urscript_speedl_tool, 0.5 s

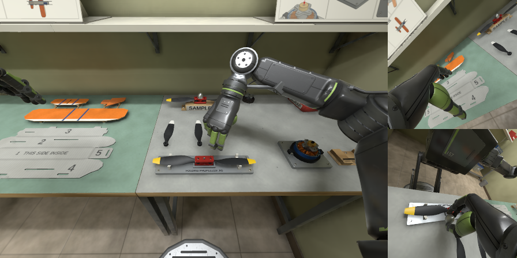R 82 321 283, 0 100 1, -55 0 -83, 19, tips 15 29 124, 24 62 125, 6 62 125, -10 42 56, -22 42 51. L -368 174 230, 0 100 0, 0 0 -100, 96, tips 15 12 123, 21 -106 124, 4 -106 125, -13 -107 122, -28 -104 102. Base. Head 0 43. Camera 393, 0 68 73, 100 0 0

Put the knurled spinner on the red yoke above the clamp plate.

speedl(in_tool([-0.043, 0.099, 0.010, -0.02, 0.00, -0.90]), a=5) # right
rq_move(244) # right
set_thumb([0.000, 0.000, 0.000]) # right
set_index([0.000, 0.000, 0.000]) # right
set_middle([0.000, 0.000, 0.000]) # right
set_ring([0.001, 0.003, -0.001]) # right
set_little([0.000, 0.000, 0.000]) # right
speedl(in_tool([0.000, 0.000, 0.000, 0.00, 0.00, 0.00]), a=5) # left
rq_move(0) # left
set_thumb([0.000, 0.000, 0.000]) # left
set_index([0.000, 0.000, 0.000]) # left
set_middle([0.000, 0.000, 0.000]) # left
set_ring([0.000, 0.000, 0.000]) # left
set_little([0.000, 0.000, 0.000]) # left
set_base([0.000, 0.000, 0.000])
set_head([0.00, 0.00])
